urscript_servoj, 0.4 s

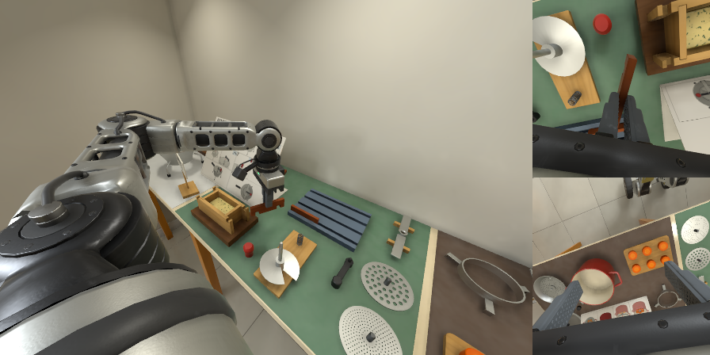R joints 10 130 22 109 -40 103 -151, 282 -321 432, 0 0 -100, 0 100 0, 110. L joints 91 80 -93 114 89 -87 16, 374 365 143, 1 0 -100, 32 95 0, 9. Torso joints 474. Base. Head 48 34. Camera 99 66 504, 55 62 -56, 74 -67 0
servoj([0.1784, 2.2692, 0.3826, 1.8999, -0.7032, 1.7899, -2.6346]) # right
rq_move(0) # right
servoj([1.5798, 1.3893, -1.6318, 1.9879, 1.5481, -1.5152, 0.2714]) # left
rq_move(235) # left
set_torso([0.474])
set_base([0.000, 0.000, 0.0000])
set_head([0.8382, 0.5936])

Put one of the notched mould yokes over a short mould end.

servoj([0.1778, 2.2693, 0.3825, 1.8998, -0.7042, 1.7894, -2.6350]) # right
servoj([1.5508, 1.6604, -1.6174, 2.0598, 1.5377, -1.5045, 0.4674]) # left
rq_move(255) # left
set_base([0.000, 0.000, -0.0003])
set_head([0.8353, 0.5935])
